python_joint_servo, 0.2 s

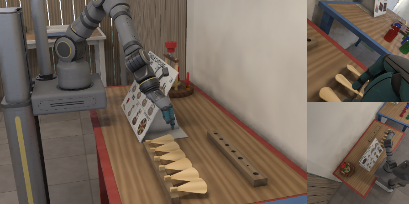R joints 34 37 -34 103 73 15 -35, 331 -457 165, 26 5 -96, 13 -99 -1, 10, tips 13 23 104, 12 56 106, 5 37 62. Torso joints 594. Base. Camera 52 -1425 594, 22 92 -34, 97 -24 -2
arm.servo_j([0.592, 0.645, -0.590, 1.793, 1.279, 0.269, -0.604])
arm.gripper.move(0.010)
arm.move_thumb(0.013, 0.023, 0.104)
arm.move_index(0.012, 0.056, 0.106)
arm.move_middle(0.005, 0.037, 0.062)
torso.move(0.594)
base.move(0.000, 0.000, 0.000)

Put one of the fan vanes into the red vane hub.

arm.servo_j([0.773, 0.812, -0.480, 1.639, 1.464, 0.235, -0.739])
arm.move_thumb(0.012, 0.023, 0.105)
